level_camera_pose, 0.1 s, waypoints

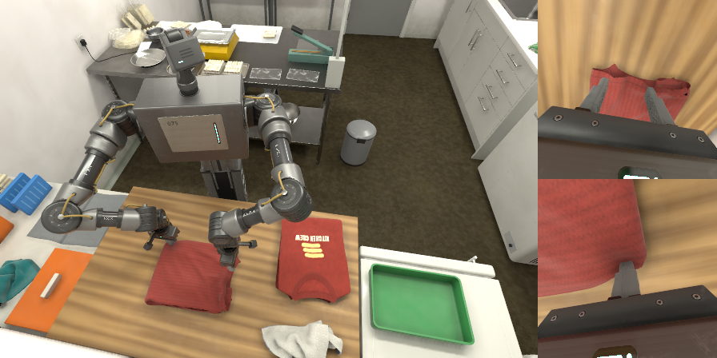R -464 1119 515, 0 100 0, -99 0 16, 0. L -166 1035 399, 1 100 1, -16 1 -99, 61. Base. Camera 1143, -2 79 61, 100 3 0
R384780379500600500401500516000 L458759350501600501484501401061 B500500500

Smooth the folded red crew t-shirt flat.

R384778379501600501401501516000 L456759348500600500484500401061
